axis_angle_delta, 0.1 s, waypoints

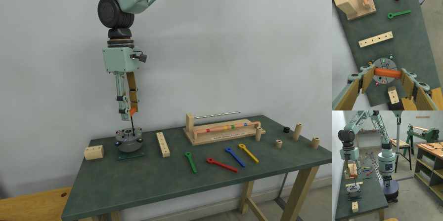R 727 -520 1072, 0 0 -100, 42 91 0, 73. Base. Camera 699 93 1325, -17 -90 -40, -98 21 -4

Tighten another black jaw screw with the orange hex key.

position: 0.0 0.0 0.6; rotation: 0.00 0.00 1.00 39.2; gripper: 6.4
base: 0.0 0.0 -0.1
